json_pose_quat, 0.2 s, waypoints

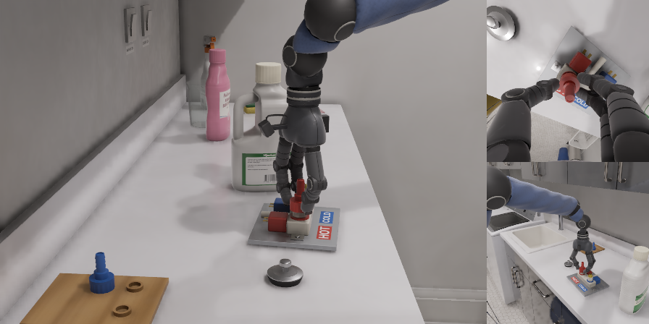R 749 -328 79, 0 -1 -100, 65 -76 1, 29, tips 0 -26 177, 15 26 178, -15 25 178. Base. Camera 506 693 469, 31 -90 -29, -94 -33 0
{"arm": {"position": [0.749, -0.328, 0.079], "rotation": [0.004, 0.939, 0.345, -0.002], "gripper": 0.029, "thumb": [0.000, -0.026, 0.177], "index": [0.015, 0.026, 0.178], "middle": [-0.015, 0.025, 0.178]}, "base": [0.000, 0.000, 0.000]}

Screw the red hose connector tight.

{"arm": {"position": [0.749, -0.327, 0.080], "rotation": [0.003, 0.955, 0.296, -0.003], "gripper": 0.013, "thumb": [0.000, -0.009, 0.170], "index": [0.015, 0.012, 0.173], "middle": [-0.015, 0.010, 0.172]}}
